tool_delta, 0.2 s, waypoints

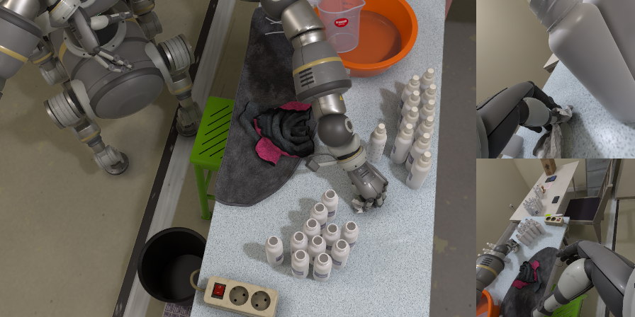R -295 886 687, 80 55 25, -4 46 -89, 81, tips 13 -10 103, 18 89 104, 3 90 105, -11 90 102, -24 88 86. L 177 1221 457, 14 98 -17, -59 22 78, 0, tips 11 -39 105, 20 -42 105, 1 -41 106, -11 -38 102, -23 -40 92. Camera 1234, -8 90 43, 100 9 0

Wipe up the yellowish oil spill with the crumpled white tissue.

R500500500 L514496503500500500500t504477489i496515493m502508496r500500500l500500500
